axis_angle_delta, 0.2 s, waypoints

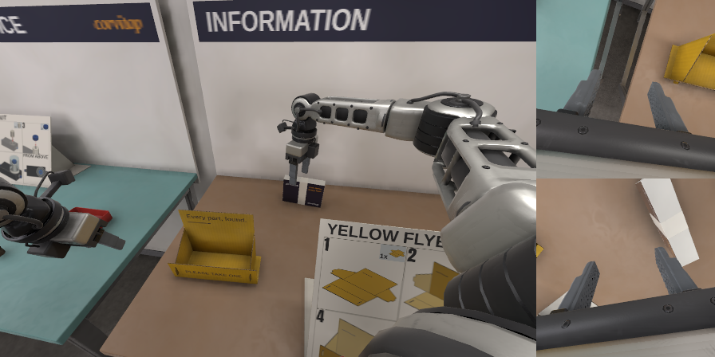R 491 -423 172, 0 0 -100, 36 -93 0, 70. L 537 92 162, 32 -25 -91, -62 -79 -1, 59. Base. Camera 113 -50 514, 69 -46 -56, -56 -83 0

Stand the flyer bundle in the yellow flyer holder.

right position: 2.2 -3.7 -1.5; rotation: -0.01 -0.02 1.00 9.0
left position: 0.0 0.0 -0.1
base: 0.0 0.0 0.0
